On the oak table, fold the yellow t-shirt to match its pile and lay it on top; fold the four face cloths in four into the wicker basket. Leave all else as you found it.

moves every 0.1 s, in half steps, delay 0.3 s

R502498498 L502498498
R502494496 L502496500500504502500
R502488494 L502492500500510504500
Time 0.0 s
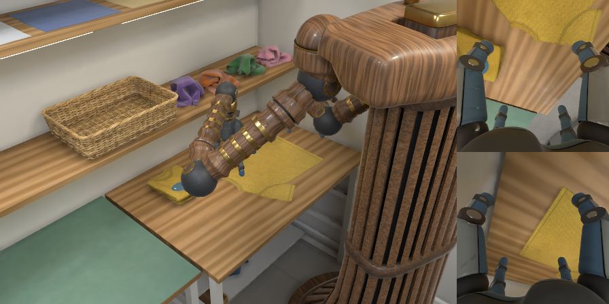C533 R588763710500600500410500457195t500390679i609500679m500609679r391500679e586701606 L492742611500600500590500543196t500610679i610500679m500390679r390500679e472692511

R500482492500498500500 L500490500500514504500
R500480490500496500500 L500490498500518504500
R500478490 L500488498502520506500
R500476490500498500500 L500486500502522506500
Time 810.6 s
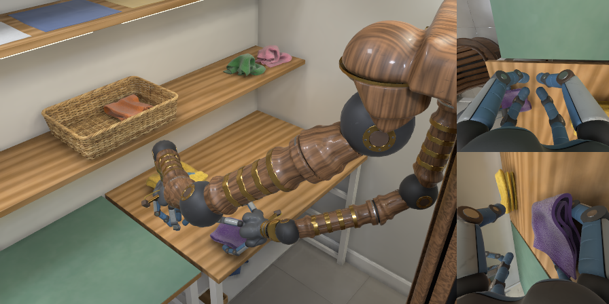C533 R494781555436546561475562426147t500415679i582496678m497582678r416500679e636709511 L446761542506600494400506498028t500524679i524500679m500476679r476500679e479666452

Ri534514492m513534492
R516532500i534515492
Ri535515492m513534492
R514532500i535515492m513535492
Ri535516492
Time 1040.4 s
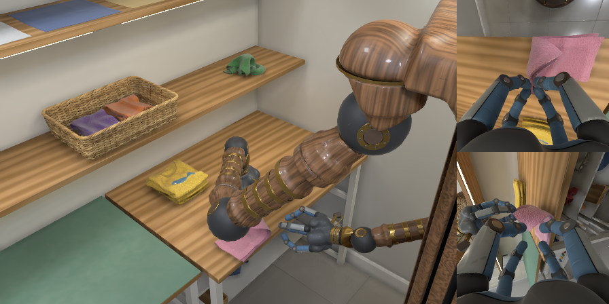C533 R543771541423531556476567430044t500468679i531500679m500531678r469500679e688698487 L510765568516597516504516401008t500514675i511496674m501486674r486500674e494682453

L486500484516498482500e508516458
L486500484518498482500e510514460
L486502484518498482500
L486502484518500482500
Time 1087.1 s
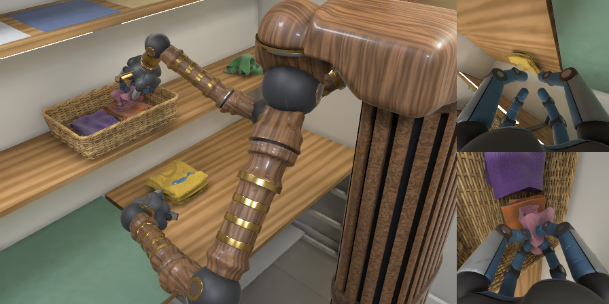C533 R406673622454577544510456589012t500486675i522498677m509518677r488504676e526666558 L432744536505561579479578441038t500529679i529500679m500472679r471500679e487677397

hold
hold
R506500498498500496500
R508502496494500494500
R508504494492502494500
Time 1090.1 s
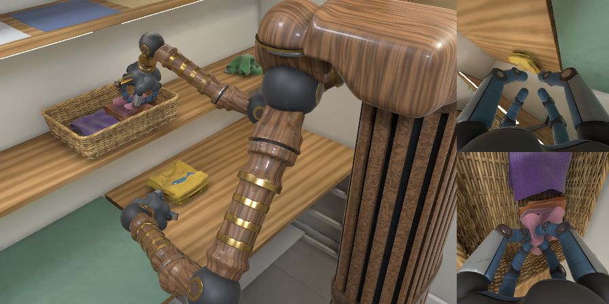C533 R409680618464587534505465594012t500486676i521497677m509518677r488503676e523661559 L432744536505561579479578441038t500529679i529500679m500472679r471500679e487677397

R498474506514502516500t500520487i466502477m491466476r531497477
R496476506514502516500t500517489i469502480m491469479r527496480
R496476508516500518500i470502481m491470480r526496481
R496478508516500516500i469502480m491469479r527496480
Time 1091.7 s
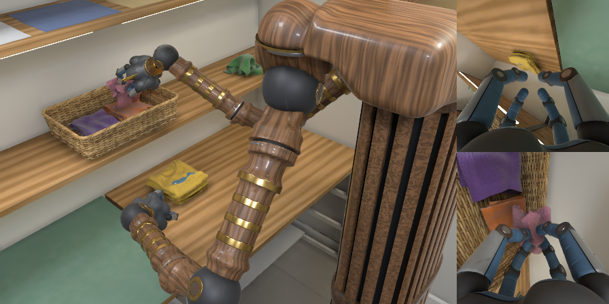C533 R404665623440556557520442579013t500486676i522498678m509519678r487504676e534675556 L432744536505561579479578441038t500529679i529500679m500472679r471500679e487677397

Rt500524483i459501470m491459468r536496471
Rt500522484i460501471m491460469r535496472
R506498500t500511492i473501482m491474481r521496484
R506500498t500491500i497501495m491499495r495496498
R506500498500500500500t500478504i513502501m491516501r477496503
R506500496t500476504i515502502m491519502r474497504
R508500496t500479504i516502503m494520503r476499504
R508500498498500498500t500493501i508500501m499509501r490500502
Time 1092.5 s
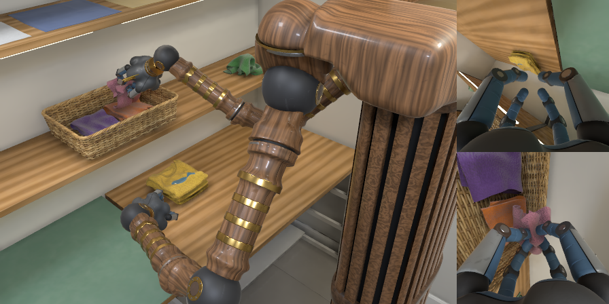C533 R404666623440556557520442579018t500482675i524498677m507520676r484502675e535675556 L432744536505561579479578441038t500529679i529500679m500472679r471500679e487677397

R506500498t500501500i501500500m500501500r499500500
R506502498m501498500r503500500
R506502496
R506500498
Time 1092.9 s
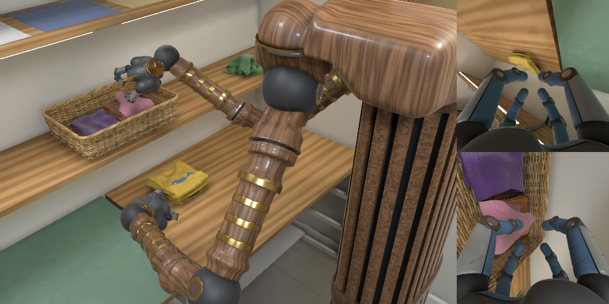C533 R405666622441557557520442579060t500460679i539500679m499539679r460500679e535676555 L432744536505561579479578441038t500529679i529500679m500472679r471500679e487677397

R508500498498500500500r501500500
R508502498
R506500496500500498500
R506500496
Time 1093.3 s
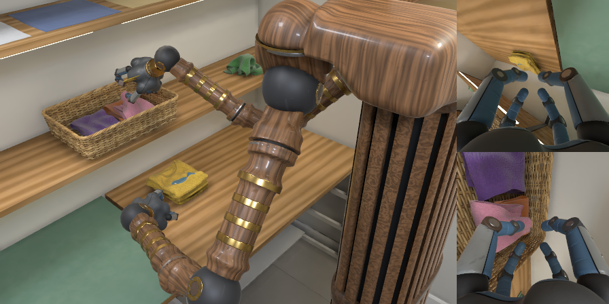C533 R405667622441558557520442579055t500463679i537500679m500537679r463500679e535676555 L432744536505561579479578441038t500529679i529500679m500472679r471500679e487677397

hold
hold
R506496500t500501500r501500500
R514488494i499500500m500499500
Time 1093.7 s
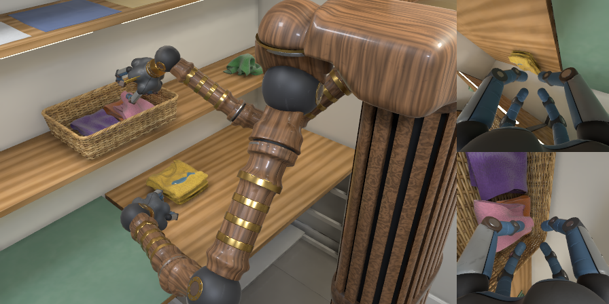C533 R406667621442558556519442579055t500463679i537500679m500537679r463500679e535676555 L432744536505561579479578441038t500529679i529500679m500472679r471500679e487677397

R522478488500500502500t500507497i490500496m500490496r510500496
R530470482t500502500i498500500m500498500r502500500
R536466482t500504499i495500498m500495498r506500498
R542464484t500509497i487500495m500488495r513500495e506506484
R548464486t500501500i499500500m500499500r501500500
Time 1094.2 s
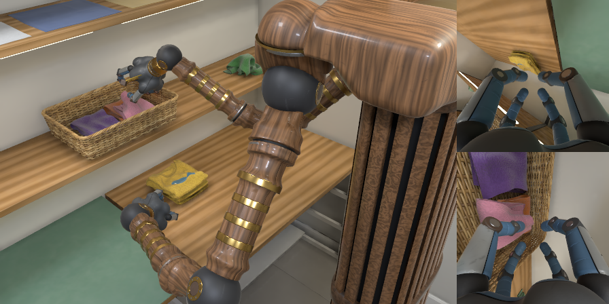C533 R408665620441558556519442579051t500465678i535500678m500535678r466500678e536677554 L432744536505561579479578441038t500529679i529500679m500472679r471500679e487677397

R552466492t500497502i505500503m500504503r494500503
R556470498
R560476506t500497501
R560480510498502498500
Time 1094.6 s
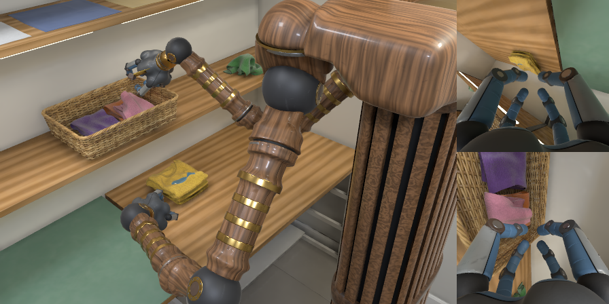C533 R417658616441558556519443580034t500472676i525500675m500526675r476500675e539679552 L432744536505561579479578441038t500529679i529500679m500472679r471500679e487677397

R558482512496502496500
R552484512
R546488512498500496500
R538490512498500496500
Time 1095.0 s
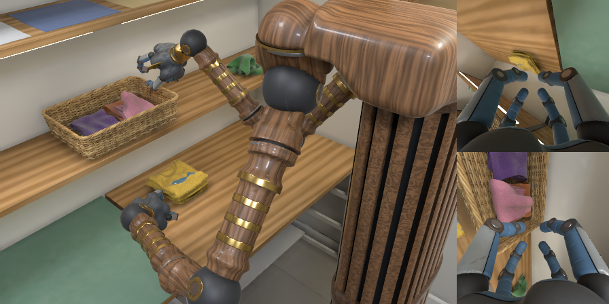C533 R429653616441558556519443580047t500467679i533500679m500533679r466500679e542683552 L432744536505561579479578441038t500529679i529500679m500472679r471500679e487677397

R522494508
R510498502498502498500
R504498500
R502498500500500500500
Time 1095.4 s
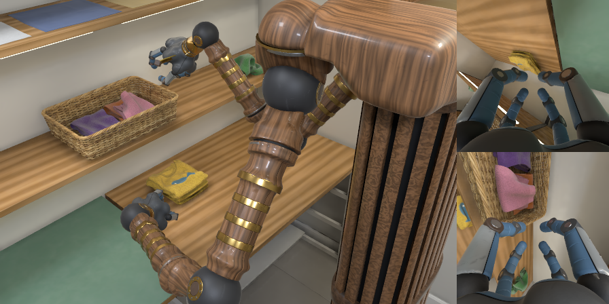C533 R438650618442561555518444581047t500466679i534500679m500533679r466500679e544684553 L432744536505561579479578441038t500529679i529500679m500472679r471500679e487677397

R504498500
R504498500t500502500i497500500m500497500r503500500
R494500502t500508500i491500500m500491500r509500500
R484504506t500512500i488500500m500488500r513500500
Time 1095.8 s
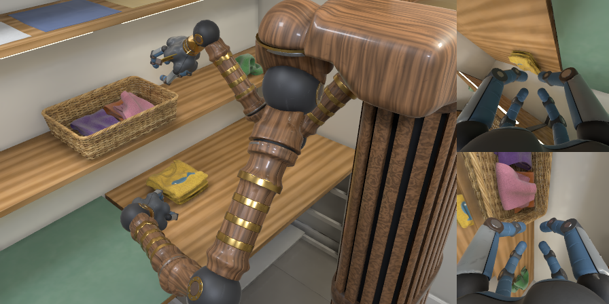C533 R439650619443562555518444581047t500466679i534500679m500533679r466500679e544684553 L432744536505561579479578441038t500529679i529500679m500472679r471500679e487677397

R478506506t500512500i487500499m500487499r513500499
R474506506t500509500i491500499m500495499r506500499
R470508508t500507496i487500494m500487494r513500494
R470508508t500502500i498500500m500498500r502500500
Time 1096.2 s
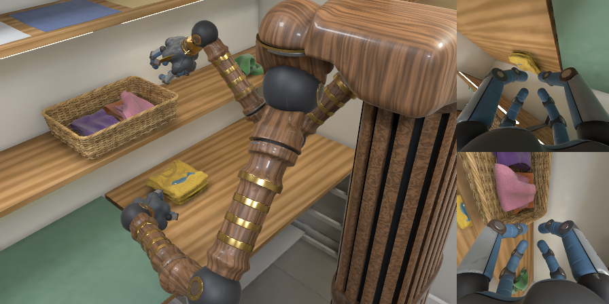C533 R437651619443562555518444581033t500474679i527500679m500526679r473500680e543683553 L432744536505561579479578441038t500529679i529500679m500472679r471500679e487677397

R468510508t500502501i498500501m500498501r503500501
R464512508500500500500t500501500i499500499m500499499r502500499
R462512510t500514491i479500487m500479487r521500487
R462514510t500502499i497500499m500497499r503500499
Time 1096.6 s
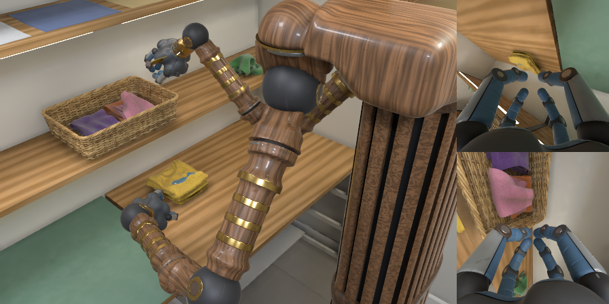C533 R430653621443562555518444581012t500484677i514500676m500515676r485500676e540681554 L432744536505561579479578441038t500529679i529500679m500472679r471500679e487677397

R462516510498498500500t500508496i489500494m500489494r512500494
R462516510t500503499i496500498m500496498r505501498
R462520510498500500500t500499501i502500501m500502501r498501501
R462520510498500500500
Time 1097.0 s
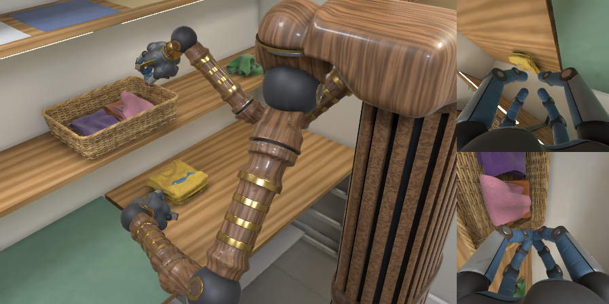C533 R420656623444562555518444581004t500487676i510500675m500511675r489499675e536677555 L432744536505561579479578441038t500529679i529500679m500472679r471500679e487677397

R466522512496500496500
R468524512494500494500t500498501i504500502m500503502r497500502
R470526510494498494500t500504498i496500498m500496498r505500498
R474528510492498494500t500509495i488500493m500488493r512500493
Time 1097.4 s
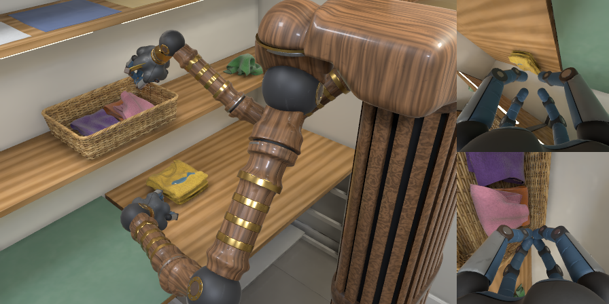C533 R411661625445564554517446582008t500486677i512500676m500514676r488500676e532673557 L432744536505561579479578441038t500529679i529500679m500472679r471500679e487677397

R480530510492500492500t500510495i486500492m500486492r514500492
R484528508492500492500t500505497i493500496m500493496r508500495
R488530506492500494500t500496502i505500503m500504503r495500503
R492526506494500494500
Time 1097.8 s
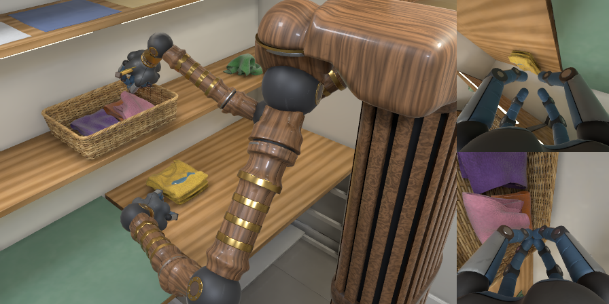C533 R403668628448569550514449585005t500488676i511500676m500512676r489500676e527667559 L432744536505561579479578441038t500529679i529500679m500472679r471500679e487677397

R498516504496498496500t500497502i504500503
hold
R506498498t500499501i501500501m500501501
hold
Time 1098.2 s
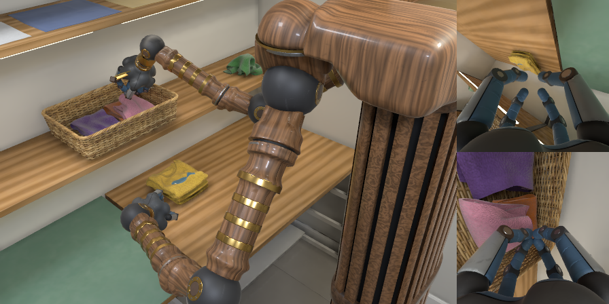C533 R400675629453575547511453587009t500486678i514500677m500514678r487500678e524662561 L432744536505561579479578441038t500529679i529500679m500472679r471500679e487677397

hold
hold
hold
R502510502498500498500
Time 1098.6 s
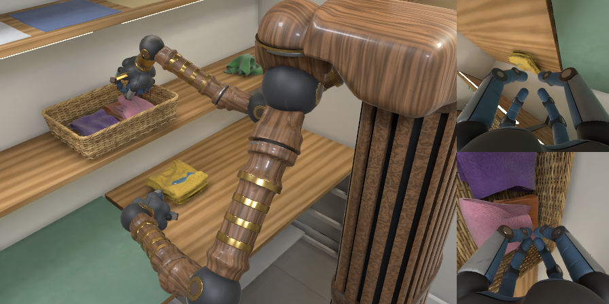C533 R400676629453575546510453588012t500484679i516500679m500516679r485500678e524661561 L432744536505561579479578441038t500529679i529500679m500472679r471500679e487677397

R500524504496500496500
R500528504494500496500
R502524502494500496500
R504522502496500496500
R504520502498500496500
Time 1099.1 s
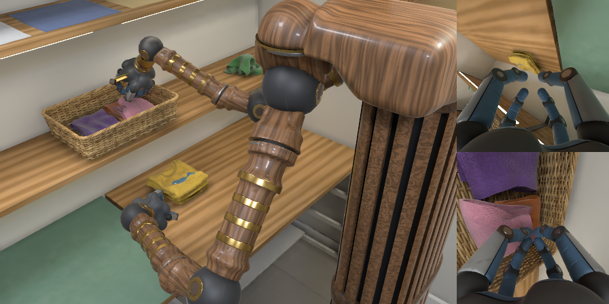C533 R399678630454577545510454589012t500484679i516500679m500516679r485500678e523661562 L432744536505561579479578441038t500529679i529500679m500472679r471500679e487677397

R504512502498500498500
hold
Rt500497502r499500501
Rt500496502
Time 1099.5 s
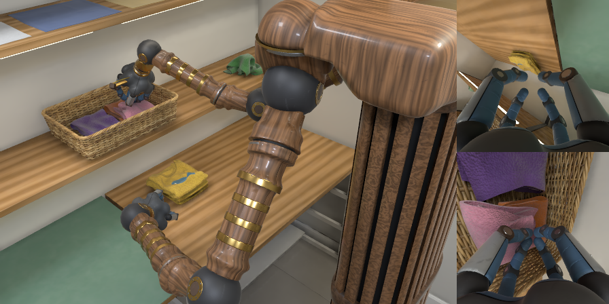C533 R399684630456580542508457590010t500486678i516500679m500516679r485500678e523659563 L432744536505561579479578441038t500529679i529500679m500472679r471500679e487677397

Rr498500501
R500500498t500495502
R496498494
R492496490t500495502
R490496490
R490496488r499499500
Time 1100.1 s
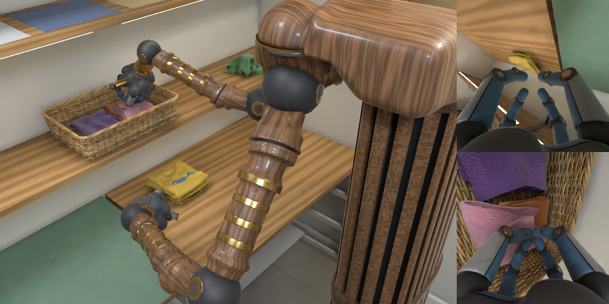C533 R399684630456580541508458590010t500486678i516500679m500516679r485500679e522659563 L432744536505561579479578441038t500529679i529500679m500472679r471500679e487677397

R490498486
R488498486
R488498486
R488498486
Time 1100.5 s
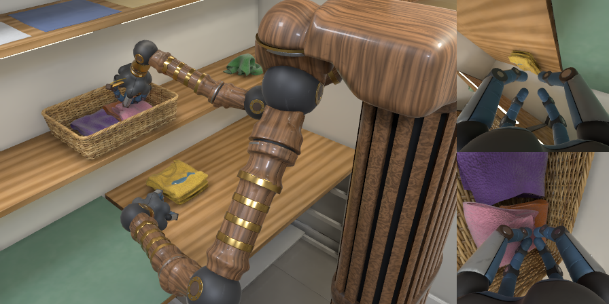C533 R396683628457580542508458590012t500484679i516500679m500516679r484500679e521657563 L432744536505561579479578441038t500529679i529500679m500472679r471500679e487677397

R490500486
R494500488
R496500492
Rt500497502
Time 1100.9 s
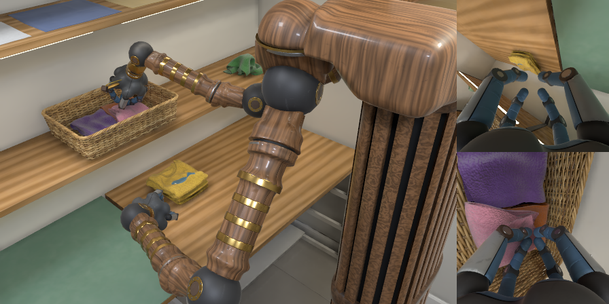C533 R393683625457580542508458590012t500484679i516500679m500516679r484500679e519654562 L432744536505561579479578441038t500529679i529500679m500472679r471500679e487677397

hold
R502500500
Rr500499501
hold
